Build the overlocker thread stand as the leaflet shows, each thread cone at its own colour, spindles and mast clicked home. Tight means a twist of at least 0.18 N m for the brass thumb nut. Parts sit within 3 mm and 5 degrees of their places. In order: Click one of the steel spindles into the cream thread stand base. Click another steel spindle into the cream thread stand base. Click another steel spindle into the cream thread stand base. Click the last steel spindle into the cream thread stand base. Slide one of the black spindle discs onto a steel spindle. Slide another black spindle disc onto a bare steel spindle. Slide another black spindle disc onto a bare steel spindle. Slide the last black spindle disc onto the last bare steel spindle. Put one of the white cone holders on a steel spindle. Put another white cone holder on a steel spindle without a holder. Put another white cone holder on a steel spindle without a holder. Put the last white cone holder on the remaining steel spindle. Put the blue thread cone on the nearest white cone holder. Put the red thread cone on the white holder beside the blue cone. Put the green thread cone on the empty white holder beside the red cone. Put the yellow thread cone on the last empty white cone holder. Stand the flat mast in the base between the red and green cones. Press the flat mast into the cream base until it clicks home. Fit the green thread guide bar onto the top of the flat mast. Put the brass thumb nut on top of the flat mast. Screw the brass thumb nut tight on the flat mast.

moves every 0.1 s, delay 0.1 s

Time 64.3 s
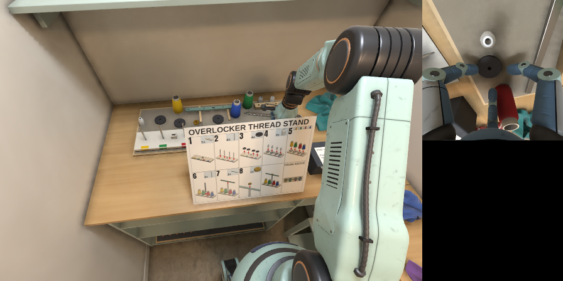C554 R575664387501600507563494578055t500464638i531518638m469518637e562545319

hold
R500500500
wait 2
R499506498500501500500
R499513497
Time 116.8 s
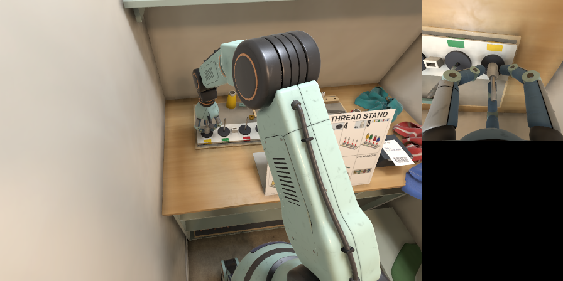C554 R496655383499600503406498533036t500473647i522513647m478512646e524543314

R508456501500501500500
R518457502500503500500
R533472504499505500500
R547490506499506500500
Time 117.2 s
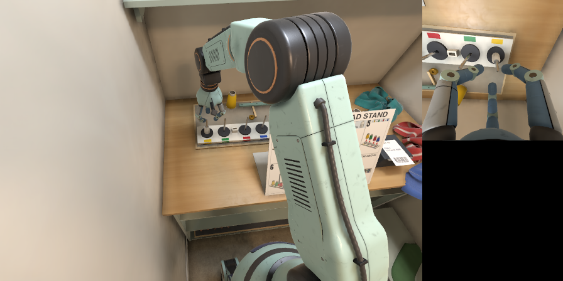C554 R502637383499600504407498536038t500473647i523513646m476513647e529535309

R553499507500508500500
R553500507500509500500
R554500506499509499500
R553500506499509499500
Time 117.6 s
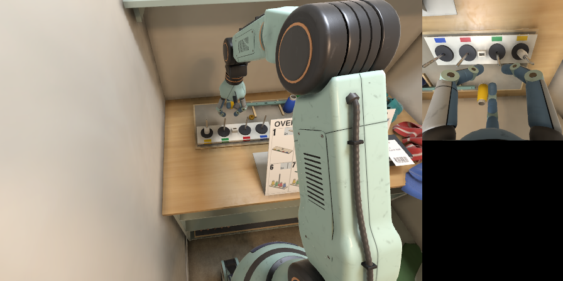C554 R525636386499600503412498547038t500473647i523513646m476513647e540533309

R554500507500510500500
R553500506500510500500
R554500506500510499500
R554500507500510499500
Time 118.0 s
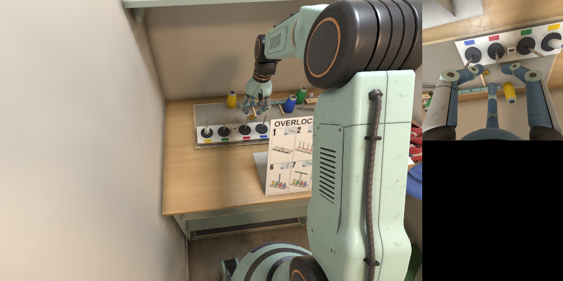C554 R548636388499600502420498559038t500473647i523513646m476513647e550534311

R553500507499511500500
R553500506499511500500
R554501506500511499500
R553503506500510499500
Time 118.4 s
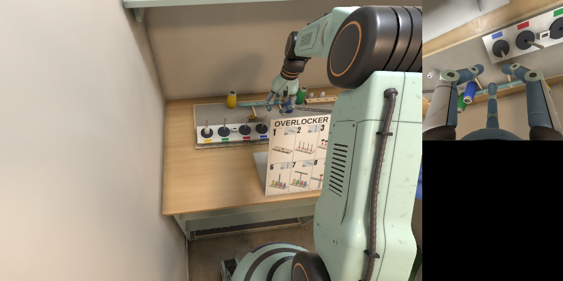C554 R572636391499600502430498572038t500473647i523513646m476513647e561537313

R552507506500510499500
R552513506500510500500
R550518506500509500500
R549522506500509499500
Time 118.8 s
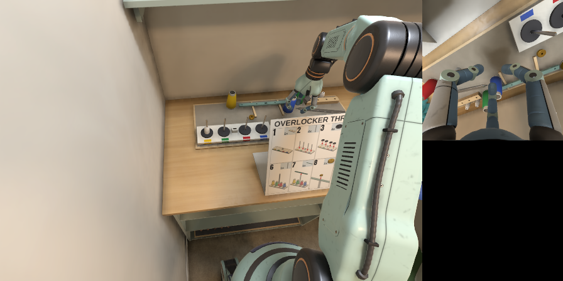C554 R595640393499600501442499582038t500473647i523513646m476513647e572546318

R547523506500509499500
R547524505500508500500
R541521505500506500500
R534517504500505499500
